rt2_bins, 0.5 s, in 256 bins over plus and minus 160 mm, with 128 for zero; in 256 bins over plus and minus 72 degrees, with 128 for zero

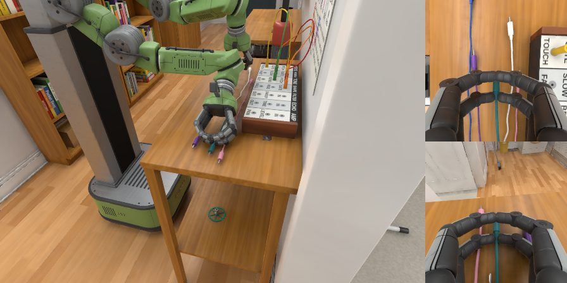R 528 -319 781, 2 -85 -53, -100 1 -5, 0, tips 19 -5 132, 18 6 132, -18 9 131, -18 -9 131. L 509 118 822, 0 34 -94, 100 2 0, 0, tips 19 4 131, 18 -5 131, -18 -9 131, -18 10 131. Base. Camera 687 -801 1183, -25 75 -61, 96 28 -4

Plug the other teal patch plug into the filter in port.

0 127 137 142 145 127 124 255 128 130 127 128 125 126 128 125 126 128 131 126 129 138 130 125 128 135 255 128 128 128 128 128 128 128 128 128 128 128 128 128 128 128
